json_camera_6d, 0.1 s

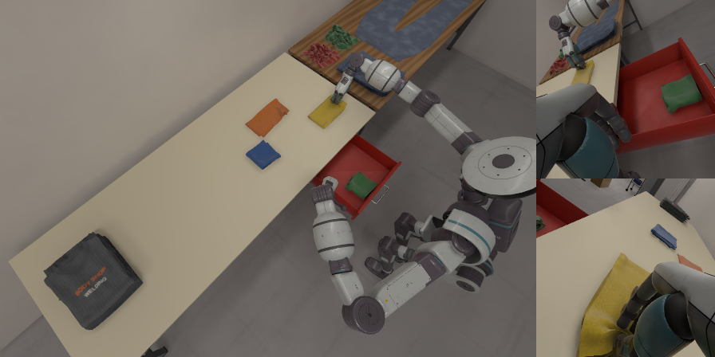R 443 -496 1731, -6 46 89, -68 64 -37, 7, tips 22 47 151, 30 73 153, 6 75 154. L 285 78 1345, -2 43 90, -42 82 -40, 44, tips 21 -26 153, 30 -90 154, 6 -90 154. Base. Camera 2178, 2 -43 -90
{"right": {"position": [0.443, -0.496, 1.731], "rotation": [0.734, 0.623, -0.270, -0.676, 0.636, -0.371], "gripper": 0.007, "thumb": [0.022, 0.047, 0.151], "index": [0.030, 0.073, 0.153], "middle": [0.006, 0.075, 0.154]}, "left": {"position": [0.285, 0.078, 1.345], "rotation": [0.909, 0.383, -0.166, -0.417, 0.816, -0.400], "gripper": 0.044, "thumb": [0.021, -0.026, 0.153], "index": [0.030, -0.090, 0.154], "middle": [0.006, -0.090, 0.154]}, "base": [0.000, 0.000, 0.000]}

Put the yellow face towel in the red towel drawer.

{"right": {"position": [0.443, -0.501, 1.720], "rotation": [0.735, 0.623, -0.270, -0.676, 0.636, -0.372], "gripper": 0.000, "thumb": [0.022, 0.052, 0.149], "index": [0.030, 0.069, 0.152], "middle": [0.006, 0.074, 0.153]}, "left": {"position": [0.285, 0.079, 1.345], "rotation": [0.909, 0.383, -0.166, -0.417, 0.816, -0.400], "gripper": 0.044, "thumb": [0.022, -0.025, 0.153], "index": [0.030, -0.090, 0.154], "middle": [0.006, -0.090, 0.154]}, "base": [0.000, 0.000, 0.000]}
